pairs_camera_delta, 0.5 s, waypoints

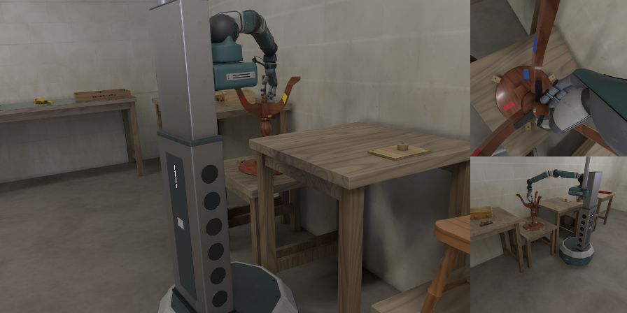R 155 -318 1946, -40 90 -16, 64 40 65, 23, tips 15 29 124, 24 66 125, 6 69 125. Base. Camera 1154, -6 -96 -26

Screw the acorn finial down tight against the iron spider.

position x=+0 y=+3 z=-5 rotation rx=+3.2 ry=+62.4 rz=+17.2 grip=-15 thumb thumb_x=+0 thumb_y=+5 thumb_z=-1 index index_x=-1 index_y=-4 index_z=+0 middle middle_x=+0 middle_y=-3 middle_z=+0 | base forward=+0 left=+0 turn_left=+0.0
